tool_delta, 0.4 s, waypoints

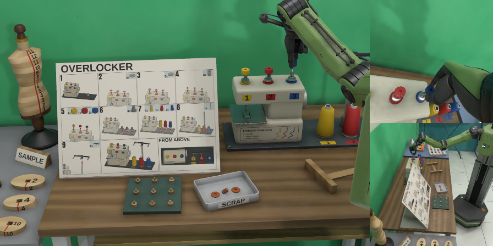R 314 593 1439, 0 100 0, 45 0 89, 9, tips 15 31 124, 15 65 125, 6 45 64, -10 43 56. Base. Camera 856, -1 48 87, 100 3 0

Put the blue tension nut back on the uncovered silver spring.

R501498510500500501491t501511497i502488497m500500500r500500501 B500500500
